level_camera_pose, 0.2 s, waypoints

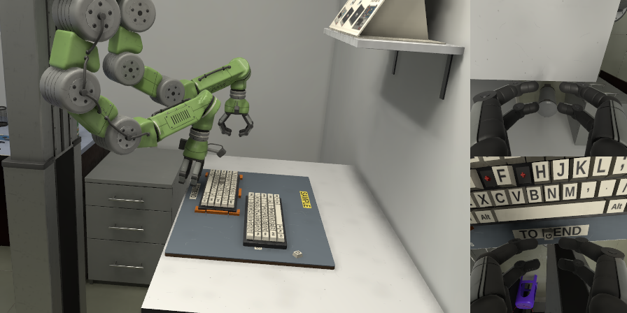R -108 542 1377, -15 99 2, -10 0 -100, 28, tips 18 -22 131, 18 22 130, -18 22 130, -18 -21 131. L 31 483 1756, 0 100 5, -100 0 4, 28, tips 18 22 130, 18 -22 131, -18 -22 131, -18 22 131. Base. Camera 575, 2 31 95, 100 -7 0
R473635594485599502490500400028t500500500i500500500m500500500r500500500 L508621689500600505400500504028t500500500i500500500m500500500r500500500 B500500500

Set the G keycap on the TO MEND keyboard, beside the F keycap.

R473637594485599501490500400028r500500499
